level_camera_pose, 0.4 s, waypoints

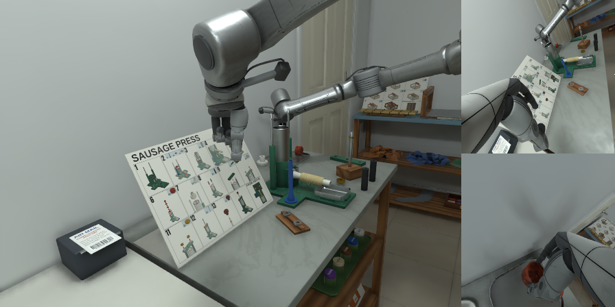R 202 372 1374, 0 100 1, 16 -1 99, 27, tips 13 18 134, 17 75 135, 7 47 72, -11 44 64. L -2 180 561, 0 100 0, 10 0 -99, 20, tips 16 -25 122, 17 -76 123, 7 -47 80, -11 -43 71. Base. Camera 1202, -2 30 96, 100 7 0
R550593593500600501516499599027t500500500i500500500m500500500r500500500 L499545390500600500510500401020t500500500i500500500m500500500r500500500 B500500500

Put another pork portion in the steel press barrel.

R549575577500600500516500599012t501515497i502485496m500501496r500501497 L499545390500600500510500401019
